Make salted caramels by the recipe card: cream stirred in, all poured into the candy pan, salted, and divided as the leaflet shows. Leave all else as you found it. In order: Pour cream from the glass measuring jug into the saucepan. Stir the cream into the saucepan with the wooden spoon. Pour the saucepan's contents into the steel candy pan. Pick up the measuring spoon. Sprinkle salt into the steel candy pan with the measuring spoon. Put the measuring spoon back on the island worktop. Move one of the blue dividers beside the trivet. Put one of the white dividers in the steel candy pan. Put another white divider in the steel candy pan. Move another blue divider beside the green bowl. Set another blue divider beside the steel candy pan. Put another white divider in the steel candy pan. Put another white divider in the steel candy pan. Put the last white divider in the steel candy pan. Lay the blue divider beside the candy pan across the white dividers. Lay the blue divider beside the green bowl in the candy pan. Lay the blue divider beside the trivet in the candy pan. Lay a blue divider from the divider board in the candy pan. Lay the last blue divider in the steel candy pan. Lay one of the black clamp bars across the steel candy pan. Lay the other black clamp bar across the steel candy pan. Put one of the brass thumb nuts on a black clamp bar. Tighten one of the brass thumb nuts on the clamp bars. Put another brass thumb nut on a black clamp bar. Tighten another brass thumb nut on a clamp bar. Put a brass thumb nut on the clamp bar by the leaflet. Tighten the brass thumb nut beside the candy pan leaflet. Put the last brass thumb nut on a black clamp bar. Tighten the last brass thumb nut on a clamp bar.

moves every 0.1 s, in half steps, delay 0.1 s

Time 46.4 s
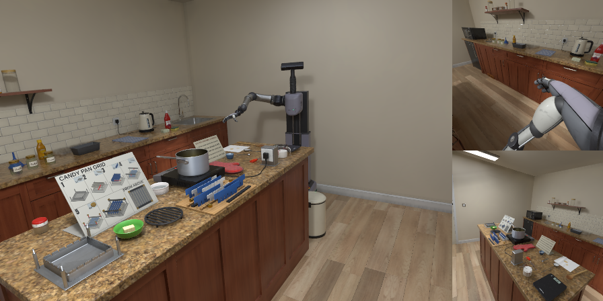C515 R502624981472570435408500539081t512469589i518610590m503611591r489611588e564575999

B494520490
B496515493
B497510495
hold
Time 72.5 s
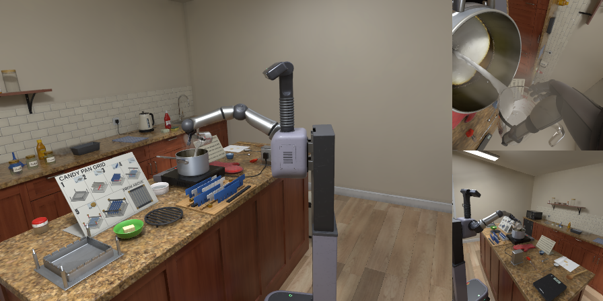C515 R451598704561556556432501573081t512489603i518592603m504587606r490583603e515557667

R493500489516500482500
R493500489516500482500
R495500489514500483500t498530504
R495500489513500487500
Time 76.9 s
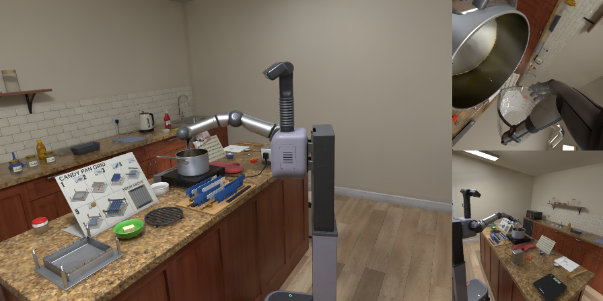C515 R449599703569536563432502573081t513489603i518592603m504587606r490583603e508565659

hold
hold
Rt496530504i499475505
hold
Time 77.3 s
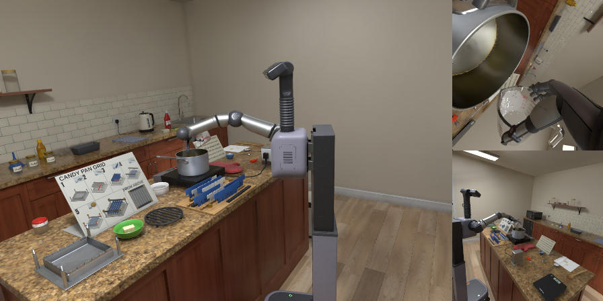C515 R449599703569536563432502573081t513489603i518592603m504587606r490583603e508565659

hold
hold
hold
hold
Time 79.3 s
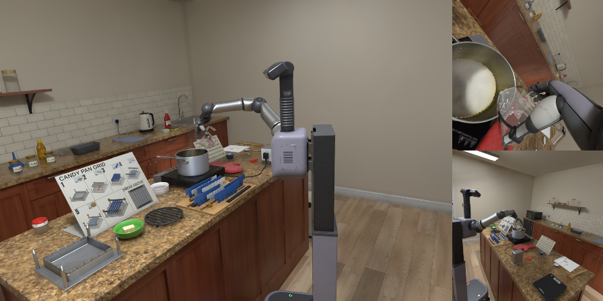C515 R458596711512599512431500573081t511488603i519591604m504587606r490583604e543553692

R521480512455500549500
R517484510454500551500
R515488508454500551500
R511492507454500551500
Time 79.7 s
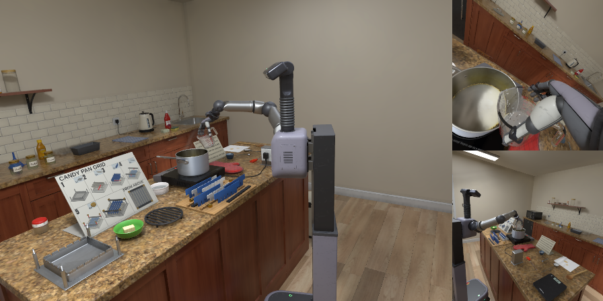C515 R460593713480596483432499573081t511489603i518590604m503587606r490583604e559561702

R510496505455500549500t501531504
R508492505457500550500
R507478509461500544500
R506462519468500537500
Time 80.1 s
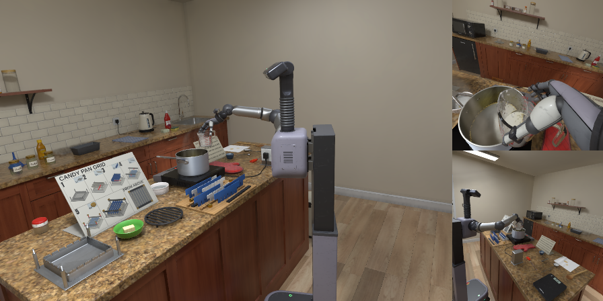C515 R461592713452577458432498573081t511489603i518590604m503587606r490583604e570574708

R502460553479500524500
R500468580
R499482570
hold
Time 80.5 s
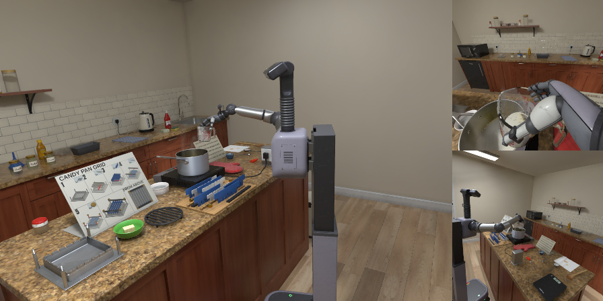C515 R461586723443564449432498574081t511489603i518590604m503587606r490583604e573578709

hold
R502494496500500500500
hold
hold
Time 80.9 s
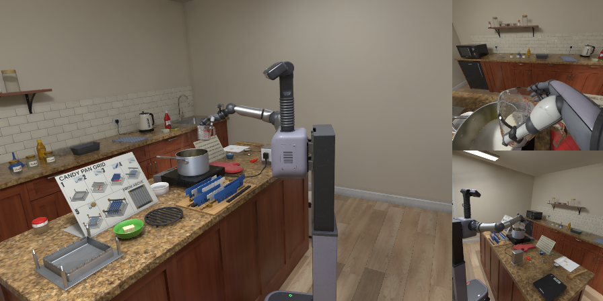C515 R460585726443564449432498573081t511489603i519590604m503587606r489583604e571577709

Rt502531504i498478504r500494501 B499500499
B495502491
B486505476
B477509459
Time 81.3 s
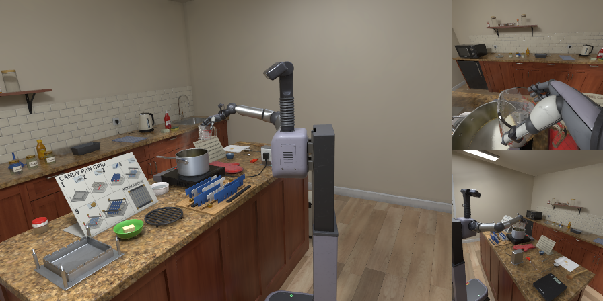C515 R463586728442564450434498575081t512489603i518590604m502587606r489583604e573577708

B469512445
B464514437
B463515435
B465514437
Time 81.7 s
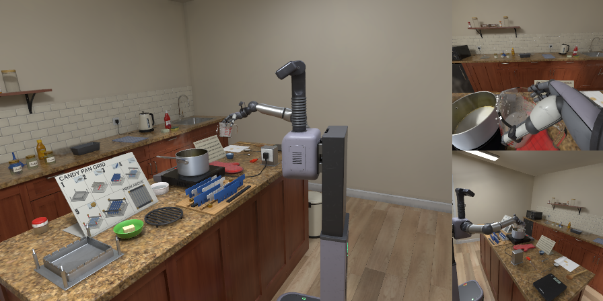C515 R500585736434564460447498585081t513489603i518590603m502587606r489583604e601577699

B470512445
Rt499531504m502491501r501495501 B477510457
B485506473
hold
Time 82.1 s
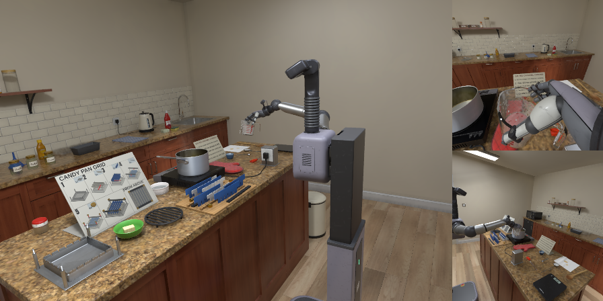C515 R532585737429564471461498592081t512489603i518590603m503587606r489583604e628577685

hold
hold
hold
hold
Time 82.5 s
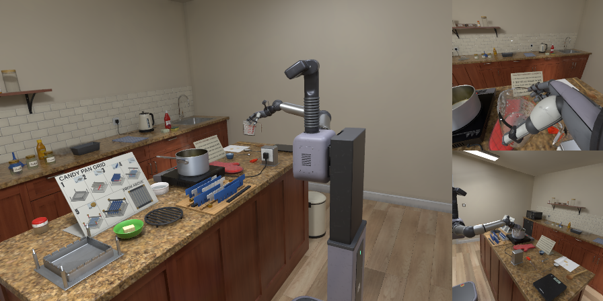C515 R533586738429564471461498592081t512489603i518590604m503587606r489583604e631577683

R534504522500520500500
R561516555500538500500
R582526577500552500500
R586524582500554500500
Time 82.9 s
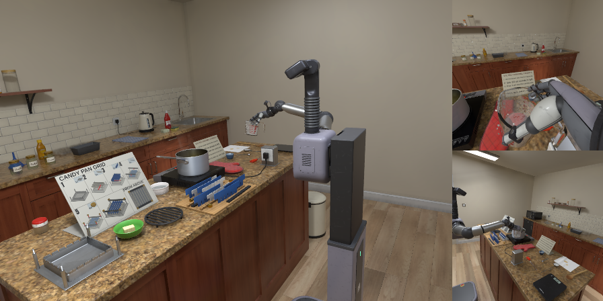C515 R539587744426564482475498597081t512489603i518590604m503587606r489583604e633579683

R586524580500556500500
R584524577500556500500
R582524577502556500500
R582526579502556500500
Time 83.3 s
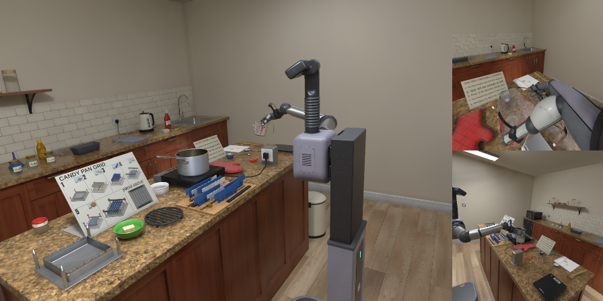C515 R555592760424564508509498600081t512489603i518590604m503587606r489583604e638585682

R582528581500556500500
R580532579500554500500
R573550570500550500500
R564568561500544500500
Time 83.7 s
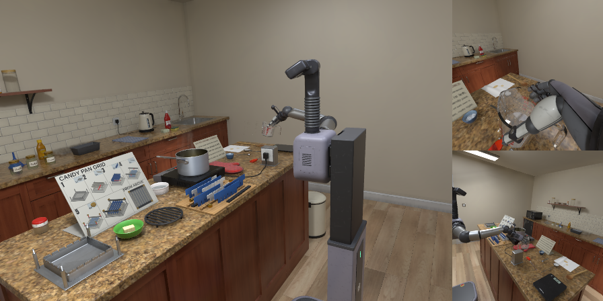C515 R569598776430564533541498591081t512489603i518590604m503587606r489583604e638585682

R555586554500538498500
R549596549500534498500
R545600545500532500500
R546600543502532500500
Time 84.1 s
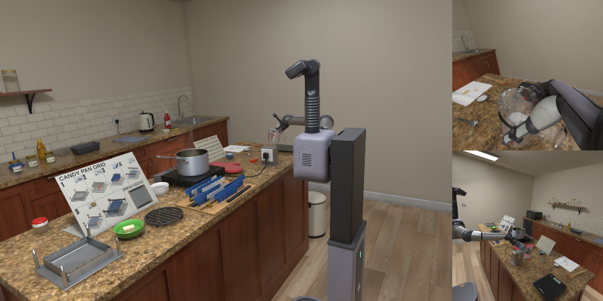C515 R580615787440564548562499579081t512489603i518590604m503587606r489583604e634584683

R544596541502532500500
R538590536500528500500
R526562525500520500500
R515534512
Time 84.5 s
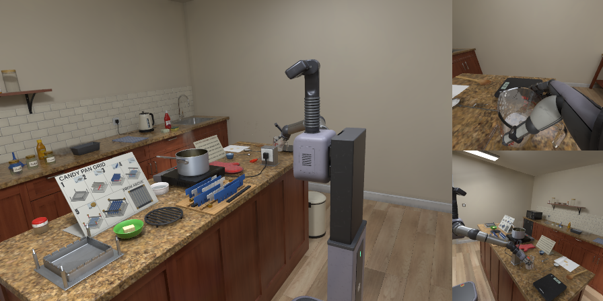C515 R588632795450564558575499566081t511489603i518590604m503587606r489583604e623584687

hold
hold
hold
hold
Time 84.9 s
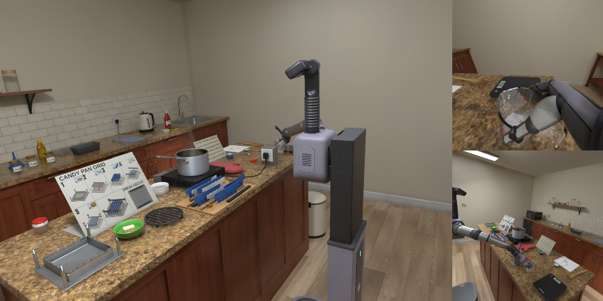C515 R589635796451564560577498564081t511489603i518590604m503587606r489583604e619585688

hold
R504508496497500494500t501531504m500490500r501495501
R507520495493500489500
R509530493491500487500
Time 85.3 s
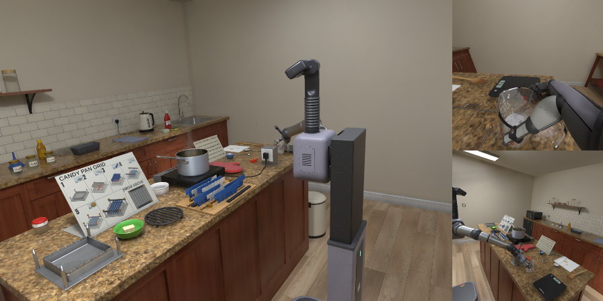C515 R589636796453566559577498564081t512489603i518590604m503587606r489583604e619586688

R507530491491500487500
R507520493493500491500
hold
hold
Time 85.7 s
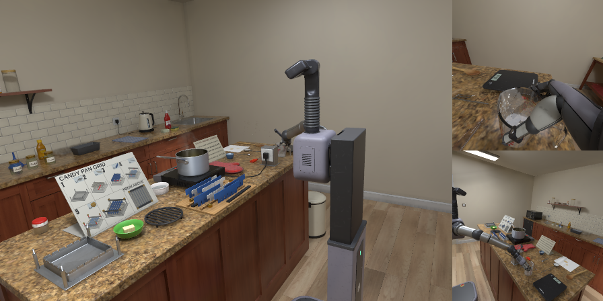C515 R591642796457572555576496564081t512489603i518590604m503587606r489583604e616587689

hold
hold
hold
R500498496
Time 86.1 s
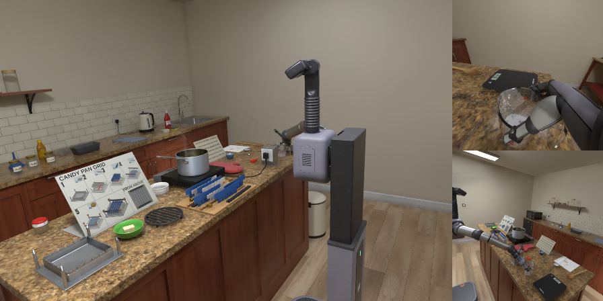C515 R591642796457572555576496564081t512489603i518590604m503587606r489583604e615587689

R500502496
R500506496
R501508494
R501508494
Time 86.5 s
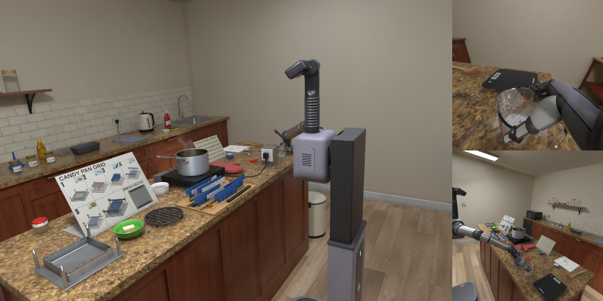C515 R591643796457572555576496564081t512489603i518590604m503587606r489583604e615588689

R500496496
hold
Ri497477504m501490501r501495501
hold
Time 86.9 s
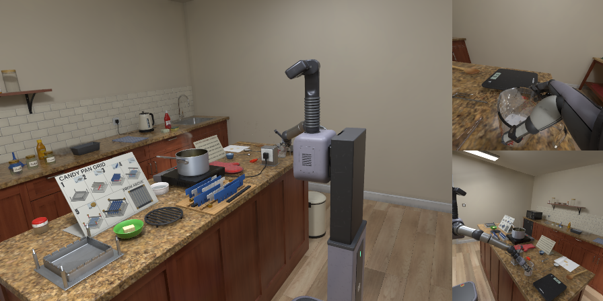C515 R591643796457572555576496565081t513489603i518590604m503587606r490583604e615588689

hold
hold
R498496500494500495500
R495496506489500493500
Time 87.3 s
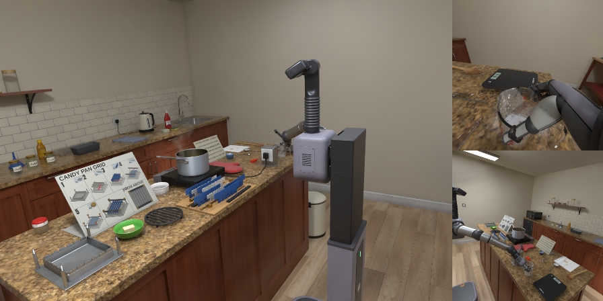C515 R591643796457572555576496564081t513489603i518590604m503587606r490583604e615588689

R493496509487500491500
R491498507487500491500
R492498501491500493500
hold
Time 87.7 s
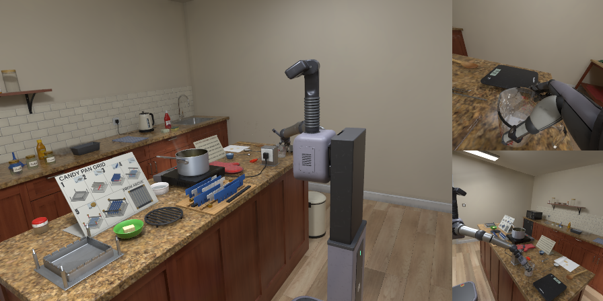C515 R590644797462578549576497565081t513489603i518590603m503587606r490583604e609590689

hold
hold
hold
R500498496t499515503i499489503m501495500r501498500
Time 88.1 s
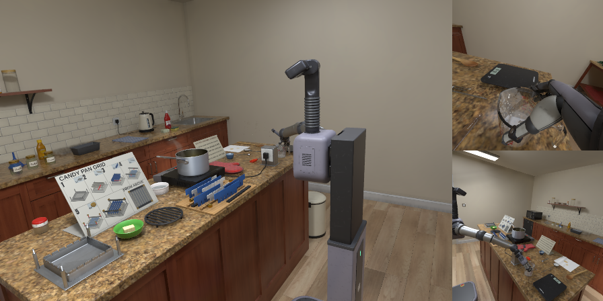C515 R590644797463579548576497565081t513489603i518590603m503587606r490583604e606592689

Rt499500500i500499500m500500501r500500501
Rt500499500i500501499m500502500r500502500
Rt500498500i500502499m500503499r500503499
Rt501499500i500503498m500504498r500504498
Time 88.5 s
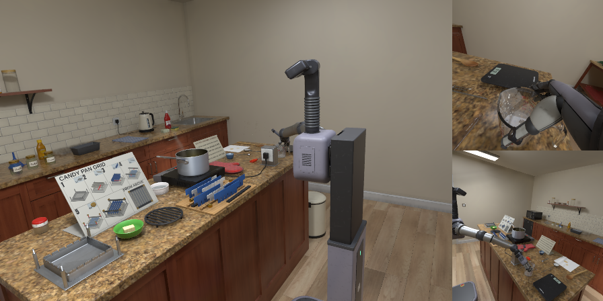C515 R589644797462579548576497565081t512485602i518592602m503589606r490585604e606592689

Rt501495497i500508495m500508495r500509495
Rt501489492i499512491m500511493r500514493
Rt501490491i499508494r500511494
Rt500493493i500502499r500508496
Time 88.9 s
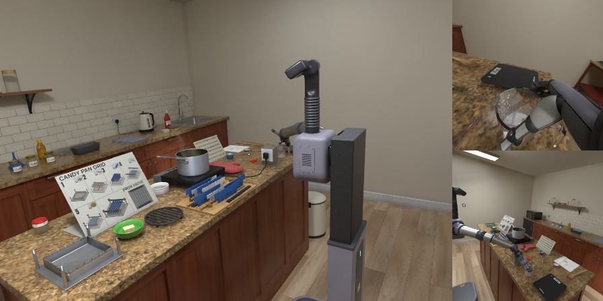C515 R590644797462579548576497565081t513476596i518602596m503598600r490597598e606592689

Rt500501500i500498502r500504498
Rt499503503
Rr500501499
hold
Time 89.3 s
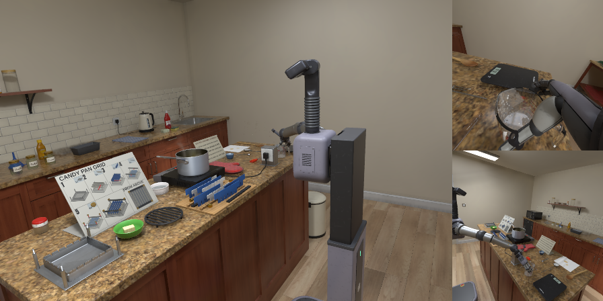C515 R590644797462579548576497565081t513476595i518601597m503601598r490602596e606592689

Rt500501501
hold
hold
R498486496
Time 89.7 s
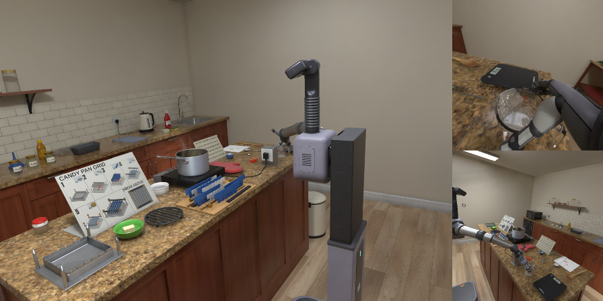C515 R590644797462579548576497565081t513477596i518601597m503601598r490602595e606592689

R498466496
R498438496
R498414496500498500500
R482408484494490497500
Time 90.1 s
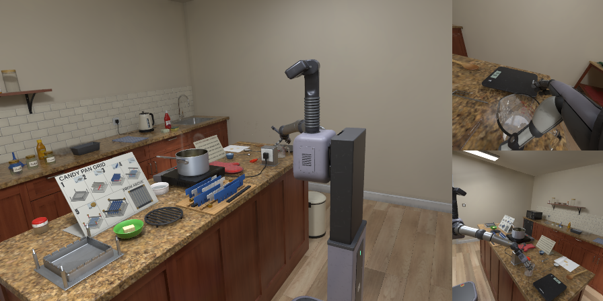C515 R589637797462579548576497565081t513477597i518601597m503601598r490602595e608589689

R449420466485478490500
R419436449477466486500
R404448438474458483500
R401454431473454485500
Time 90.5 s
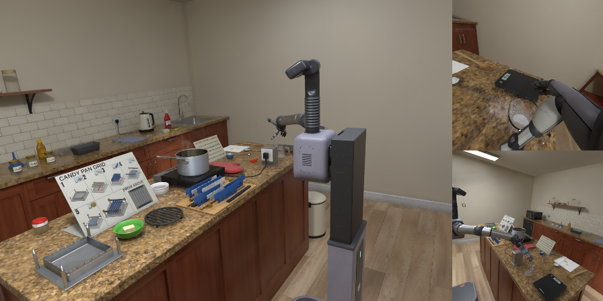C515 R580624791461586535566499575081t513477597i518601597m503601598r490602595e611580688

R403456425475452485500
R406462422477452486500
R406470418477450486500e490482495
R409482412477448486500
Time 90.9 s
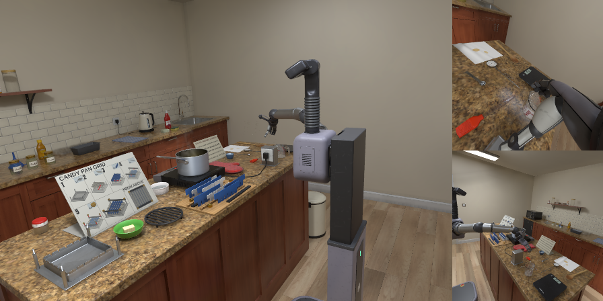C515 R562617778464593510541507591081t513477597i518601597m503601598r490602595e610573687

R411490408479446488500
R416498405481444488500
R418502401483444490500
R422512399485444490500
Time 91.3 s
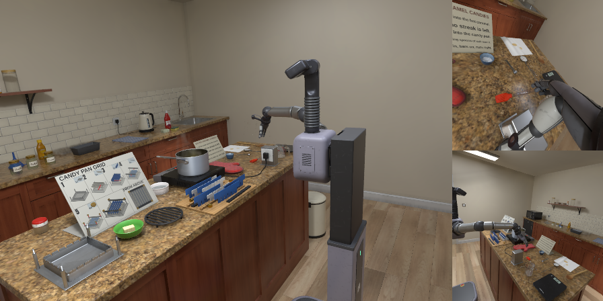C515 R547616761472595487510517598081t513477597i518601597m503601598r490602595e608571686

R426524398485442492500e496508502
R433532396487442495500
R437536395488440495500
R439534391490438497500
